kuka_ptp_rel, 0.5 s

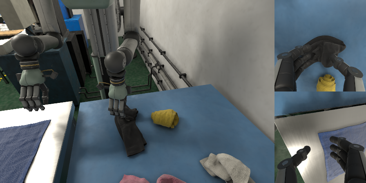R joints 1 2 -14 110 -9 -88 15, 525 -126 981, 37 6 -93, 92 14 37, 50, tips 0 -35 145, 23 32 146, 0 33 147, -23 33 146. L joints 1 -1 -3 100 -10 -100 0, 474 200 913, 2 1 -100, -97 22 -2, 48, tips 0 34 145, 23 -32 147, 0 -32 147, -23 -32 147. Torso joints 936. Base. Camera 931 307 1378, -78 -5 -62, -5 100 -2

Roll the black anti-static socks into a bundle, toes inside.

R: PTP_REL {A1 0.09, A2 -0.04, A3 0.02, A4 -0.14, A5 -0.01, A6 0.01, A7 -0.02}
R: GRIP(50.0)
L: PTP_REL {A1 -12.99, A2 0.20, A3 4.46, A4 9.93, A5 -2.98, A6 12.75, A7 -5.88}
L: GRIP(47.9)
